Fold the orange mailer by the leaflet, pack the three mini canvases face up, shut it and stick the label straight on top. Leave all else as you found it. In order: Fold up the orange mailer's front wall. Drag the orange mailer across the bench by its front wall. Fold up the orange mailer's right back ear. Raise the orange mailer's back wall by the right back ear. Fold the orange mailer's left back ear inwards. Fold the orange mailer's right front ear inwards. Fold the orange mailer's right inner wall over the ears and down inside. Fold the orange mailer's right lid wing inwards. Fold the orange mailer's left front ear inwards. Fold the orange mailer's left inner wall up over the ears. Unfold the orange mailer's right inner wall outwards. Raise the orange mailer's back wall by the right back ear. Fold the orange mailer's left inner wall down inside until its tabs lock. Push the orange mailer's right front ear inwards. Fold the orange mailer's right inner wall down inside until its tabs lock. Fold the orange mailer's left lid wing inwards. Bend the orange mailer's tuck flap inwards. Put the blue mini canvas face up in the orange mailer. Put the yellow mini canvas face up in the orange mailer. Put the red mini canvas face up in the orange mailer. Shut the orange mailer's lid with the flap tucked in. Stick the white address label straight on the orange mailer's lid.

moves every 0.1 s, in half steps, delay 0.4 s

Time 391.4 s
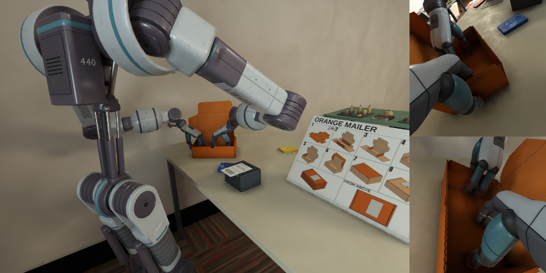C516 R517610551502600503424500565077t523507653i531604654m506605654e565533429 L476609559501600500402500519007t521449652i530423653m506422652e348551523

Lt501489496
Li500502500
Lt501488496
L511508502t501494498i500501500
L516506502t500499500i500500499
L517506501t500501500i500499500m500499500
Li500499500
Lt500497499i500499500m500498500
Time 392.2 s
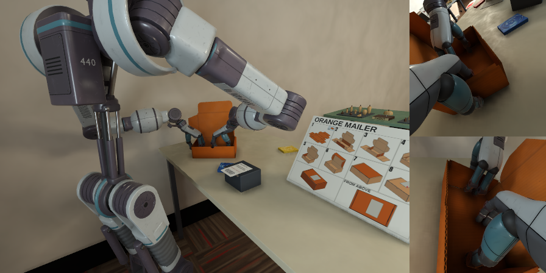C516 R517610551502600503424500565077t523507653i530604654m506605654e565533429 L476609559501600500402501519006t521449652i530423653m506422652e348551523

Li500499500m500498500
Lt500499498i500494500m500495500
Lt500507499i500490501m500492501
L507506503t500512499i500488501m500493501
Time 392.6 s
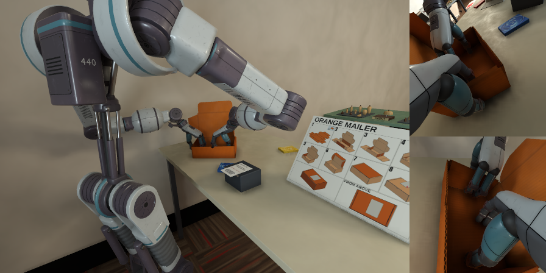C516 R517610551502600503424500565077t523507653i530604654m506605654e565533429 L477609558501600500402501519014t521456654i530422653m506421653e349551523

Lt501513499i500491501m500494501
Lt500507500i500498500m500496501
Lt500502501i500502501
Lt500499501i500504500m500498501
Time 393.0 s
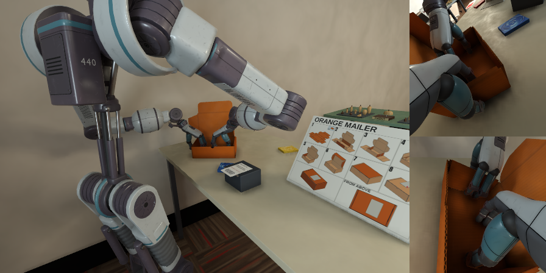C516 R517610551502600503424500565077t523508653i531604654m506605654e565533429 L477609558501600500402501519025t521460653i530414654m506415653e349551523

hold
Lt500499500i500503500m500501501
Li500503500m500502500
Lm500503500
